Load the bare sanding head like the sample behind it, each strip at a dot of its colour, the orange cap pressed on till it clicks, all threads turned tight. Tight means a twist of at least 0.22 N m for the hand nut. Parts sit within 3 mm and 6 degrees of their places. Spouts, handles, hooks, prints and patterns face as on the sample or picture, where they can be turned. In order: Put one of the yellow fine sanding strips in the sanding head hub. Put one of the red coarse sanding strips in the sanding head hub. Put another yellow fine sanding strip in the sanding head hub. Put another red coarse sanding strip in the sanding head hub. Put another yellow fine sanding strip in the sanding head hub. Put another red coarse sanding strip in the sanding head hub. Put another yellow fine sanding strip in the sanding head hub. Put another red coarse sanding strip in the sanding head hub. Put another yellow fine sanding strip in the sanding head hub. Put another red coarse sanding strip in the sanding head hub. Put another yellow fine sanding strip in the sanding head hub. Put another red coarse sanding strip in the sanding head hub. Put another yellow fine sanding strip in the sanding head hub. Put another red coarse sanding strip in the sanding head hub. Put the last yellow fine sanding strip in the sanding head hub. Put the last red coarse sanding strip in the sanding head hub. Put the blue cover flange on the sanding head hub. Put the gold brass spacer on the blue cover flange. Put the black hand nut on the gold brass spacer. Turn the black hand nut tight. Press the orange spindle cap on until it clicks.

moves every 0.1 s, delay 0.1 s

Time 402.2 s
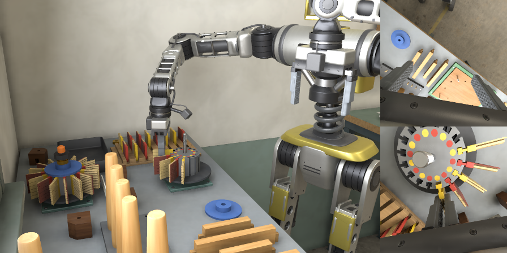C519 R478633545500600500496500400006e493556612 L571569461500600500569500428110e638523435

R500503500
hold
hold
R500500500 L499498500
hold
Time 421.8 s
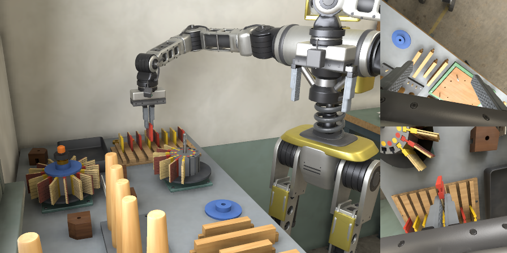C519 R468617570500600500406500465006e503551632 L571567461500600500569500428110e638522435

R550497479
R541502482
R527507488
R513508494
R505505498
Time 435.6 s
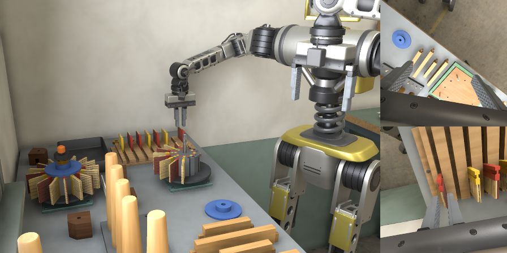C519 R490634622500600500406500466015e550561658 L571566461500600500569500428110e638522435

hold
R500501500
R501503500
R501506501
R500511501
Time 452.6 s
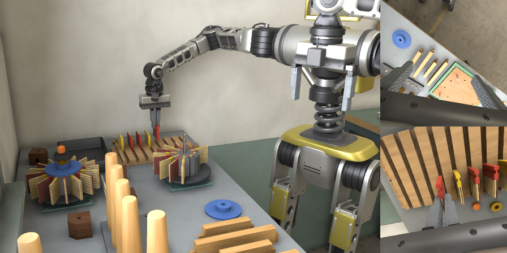C519 R467631613501600500406500467006e524552650 L571566461500600500569500428110e638522435

R522477468500522500500
R530480459500529500500
R534484453500534499500
R536488451500536499500e487500492
R537491450500536500500e481500488
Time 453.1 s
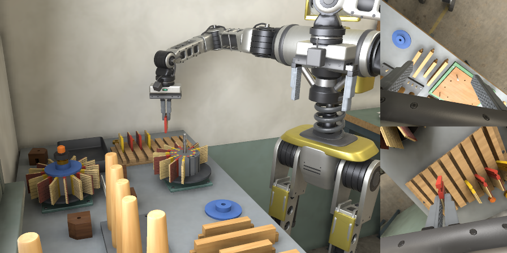C519 R480619595500600500401500510006e525552650 L571566461500600500569500428110e638522435

R536493449500536500500e474496483
R536495450499536499500
R536497450499536499500
R535499452500535500500
R531501457500532500500
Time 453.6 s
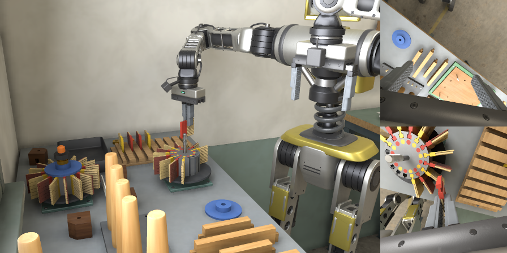C519 R500615568500600500429501570006e509550639 L571566461500600500569500428110e638522435

R527503462499528500500
R519506474499519499500
R510509486500511499500
R504507495e495498490
hold
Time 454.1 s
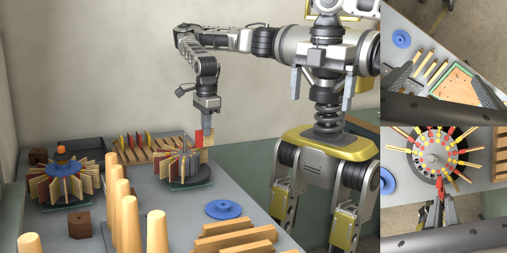C519 R513618551501600500464500593006e495548619 L571566461500600500569500428110e638522435

hold
hold
R499502500500501501500
R499505500
R500510500500501500500
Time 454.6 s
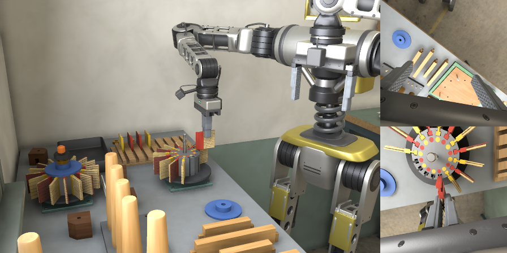C519 R513619550500600500466500594006e495547618 L571566461500600500569500428110e638522435

R499514500
R500520500
R500525500
R500525500
R500521500
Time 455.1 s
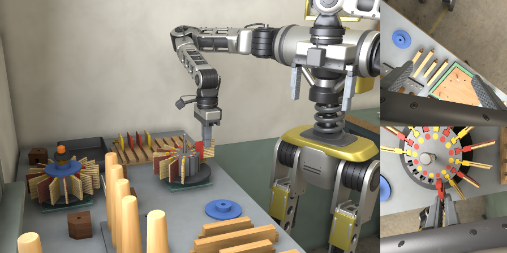C519 R513628550500600500467500594006e494550616 L571566461500600500569500428110e638522435

R500514500
R500507500
hold
R500501500
hold
hold
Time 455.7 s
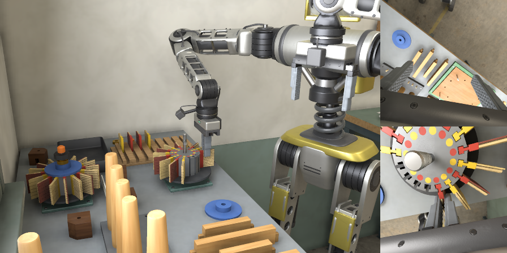C519 R513635550500600500467500594006e493552614 L571566461500600500569500428110e638522435

R500501500500500500510
R500501500500500500509
hold
hold
R500494500
R500484500
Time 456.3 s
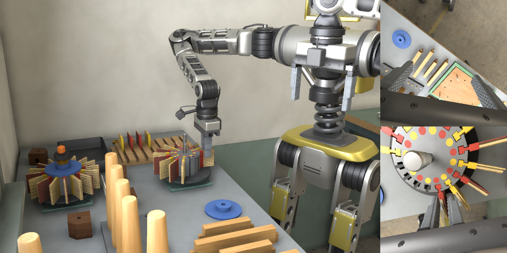C519 R513635550500600500467500594015e493552614 L571566461500600500569500428110e638522435

R497480503499497500500
R492482508500493500500
R484487518500487500500
R474491529500479500500
R466495538500472500500
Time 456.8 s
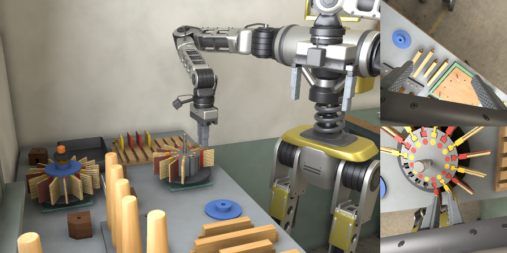C519 R509626554500600499456501590015e497550623 L571566461500600500569500428110e638522435

R462498543500468500500
R460501545500466500500
R459503545500465500500
R459504545500465500500e522504517
R460506545501465501500e516503512
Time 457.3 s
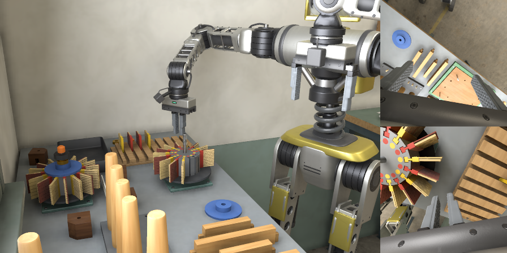C519 R488625577501600499414501550015e513550642 L571566461500600500569500428110e638522435

R460507544500466501500e510502507
R460508544500466500500e504501502
R463509542501467500500e500501500
R466510537500471501500
R474511528500478501500
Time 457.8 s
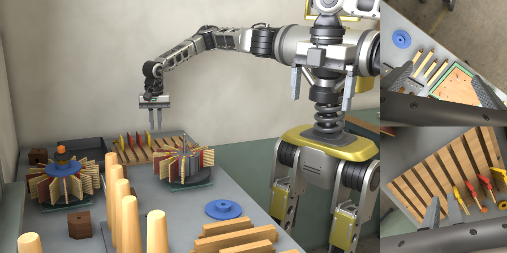C519 R466629602501600500401501489015e518551646 L571566461500600500569500428110e638522435

R484511517501486501500
R493508508501493501500
R498503503
R500501500500499500500
R500500500
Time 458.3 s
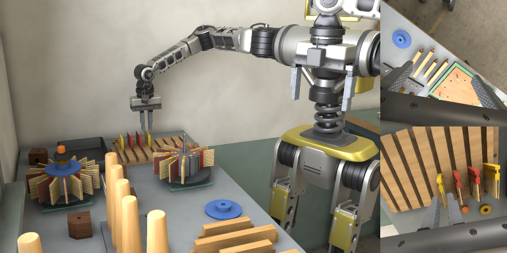C519 R458634611500600500406500467015e516551644 L571566461500600500569500428110e638522435

hold
hold
R500502500
R500506500
R500512500
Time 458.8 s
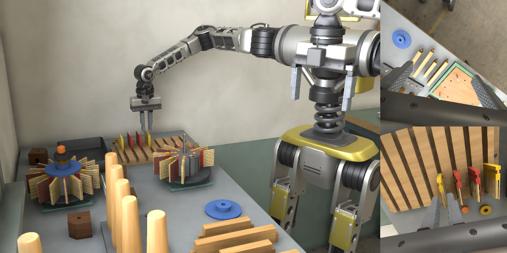C519 R458635611500600500406500466015e515551644 L571566461500600500569500428110e638522435

R500516500
R500513500
R500508500
R500504500
R500502500500500500485
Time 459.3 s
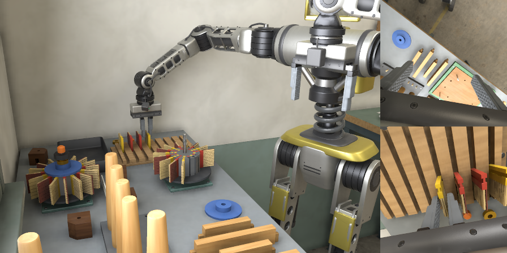C519 R458641611500600500406500466015e513551642 L571566461500600500569500428110e638522435

hold
hold
hold
R500498500
R500486500
R500473500
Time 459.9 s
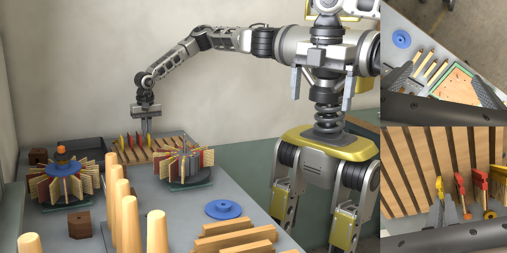C519 R458641611500600500406500466006e513551642 L571566461500600500569500428110e638522435

R502469498500502500500
R505471494500505500500
R512475484500513500500
R521478473500522500500e508504504
R530481464500530500500e505504503
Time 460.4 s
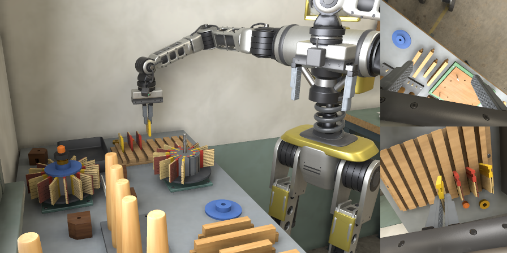C519 R461626607500600500403500476006e518551646 L571566461500600500569500428110e638522435

R535484457500535500500e500501500
R537488454500538499500e494499496
R537491453499540499500e488497492
R538493453500540499500e484497488
R539494453500539500500
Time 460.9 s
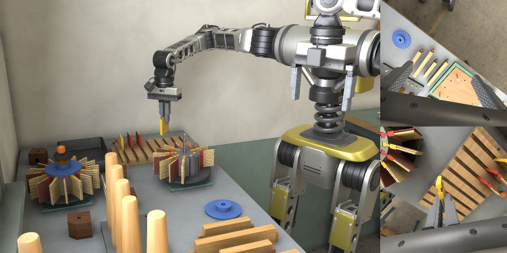C519 R480617584500600500408500540006e517551645 L571566461500600500569500428110e638522435

R537495454500539500500
R536497455499539499500
R536498455499538499500
R536500456500537500500
R532501461500534500500
